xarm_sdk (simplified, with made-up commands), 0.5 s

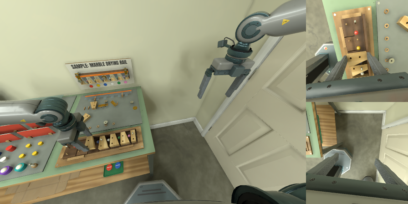R 475 -321 277, 0 0 -100, 0 -100 0, 128. L 383 320 70, 0 0 -100, 99 14 0, 69. Base. Camera 135 -6 598, 70 -5 -72, -7 -100 0
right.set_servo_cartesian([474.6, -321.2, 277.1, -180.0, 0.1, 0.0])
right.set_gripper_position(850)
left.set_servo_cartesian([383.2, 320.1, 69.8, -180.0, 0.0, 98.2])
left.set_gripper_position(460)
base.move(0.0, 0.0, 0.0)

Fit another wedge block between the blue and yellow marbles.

right.set_servo_cartesian([474.3, -321.1, 277.3, -180.0, 0.1, 0.0])
left.set_servo_cartesian([383.9, 319.3, 56.1, -180.2, 0.1, 98.4])
left.set_gripper_position(394)
base.move(0.0, -0.2, 0.0)
